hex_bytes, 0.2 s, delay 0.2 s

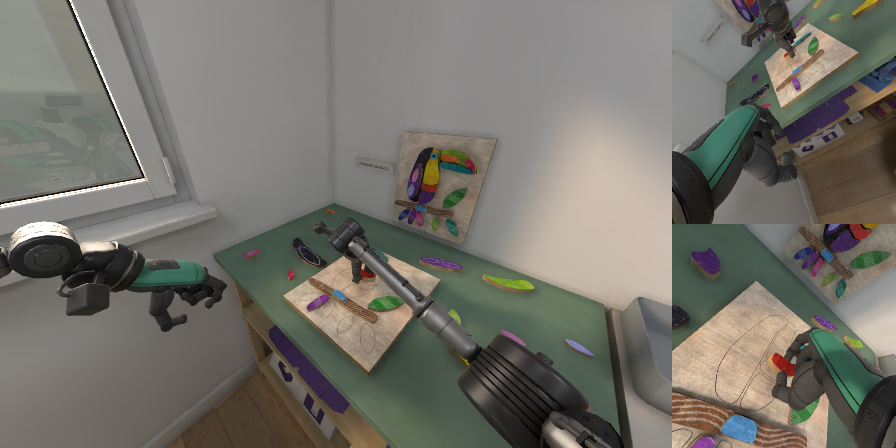R 79 442 484, 0 100 -1, 68 1 74, 8, tips 18 31 106, 18 62 108, 7 44 65, -10 42 58, -22 42 52. L -256 343 280, 0 100 -1, -67 -1 -74, 17, tips 17 -25 106, 17 -69 108, 6 -43 74, -10 -40 66, -21 -39 60. Base. Camera 1289, 0 48 88, 100 1 0

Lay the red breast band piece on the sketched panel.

7FE808865800800800FFF800800800800800800800800800800800800800800800800800800800800800D31800800800800800800800800800800800800800800800800800800
